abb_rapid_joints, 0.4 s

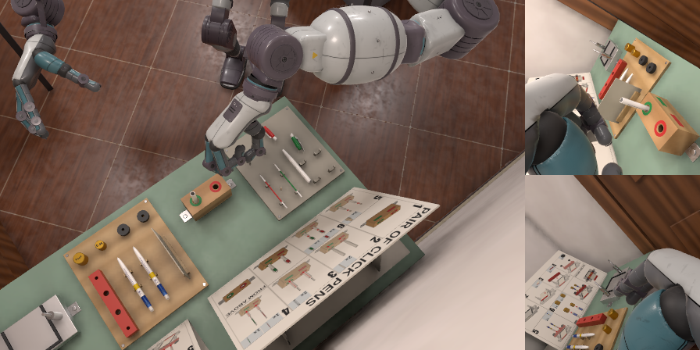R joints 90 79 -61 126 13 -29 151, 761 -261 962, 53 81 -26, 84 -55 0, 119, tips 21 -14 152, 30 130 154, 6 130 155. L joints 117 46 -69 112 53 -71 10, 825 127 946, 39 26 -88, -68 72 -8, 12, tips 24 -36 133, 26 -81 135, 9 -54 93. Torso joints 269. Base. Camera 1156 226 1838, -34 -5 -94, -17 99 0
T_ROB_R: MoveAbsJ [90.3,78.6,-60.8,126.4,13.3,-28.9,151.1], vmax, fine, tool0;
T_ROB_R: g_MoveTo 119.0;
T_ROB_R: Set_thumb [21.4,-13.6,151.9];
T_ROB_R: Set_index [29.9,129.6,153.6];
T_ROB_R: Set_middle [5.8,130.3,154.5];
T_ROB_L: MoveAbsJ [116.6,46.1,-68.9,111.5,52.9,-70.9,10.2], vmax, fine, tool0;
T_ROB_L: g_MoveTo 11.6;
T_ROB_L: Set_thumb [24.0,-35.6,133.3];
T_ROB_L: Set_index [26.0,-81.0,135.0];
T_ROB_L: Set_middle [8.6,-54.2,92.6];
Set_torso [269.2];
Set_base [0.0,0.0,0.0];

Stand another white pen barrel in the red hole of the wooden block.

T_ROB_R: MoveAbsJ [90.3,78.6,-60.9,126.3,13.2,-29.0,151.1], vmax, fine, tool0;
T_ROB_R: Set_thumb [21.2,-13.5,151.9];
T_ROB_R: Set_index [30.0,129.5,153.6];
T_ROB_R: Set_middle [5.7,130.2,154.5];
T_ROB_L: MoveAbsJ [110.3,55.9,-62.3,105.5,80.2,-63.3,4.5], vmax, fine, tool0;
T_ROB_L: g_MoveTo 11.9;
T_ROB_L: Set_thumb [24.0,-35.1,133.4];
T_ROB_L: Set_index [26.0,-80.2,135.1];
Set_base [-0.1,0.1,0.0];
